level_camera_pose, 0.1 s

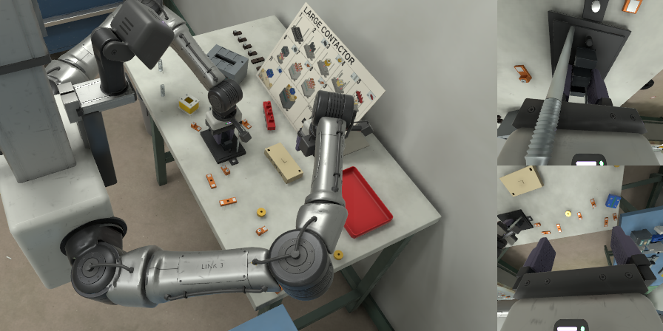R 234 885 667, 0 100 0, 45 0 -89, 94. L 26 1150 946, 1 100 1, -88 1 -47, 28. Base. Camera 1188, 7 81 59, 100 -9 0
R558721417500600500545500411094 L506788486501600501412501453028 B500500500

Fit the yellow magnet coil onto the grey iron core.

L506784486
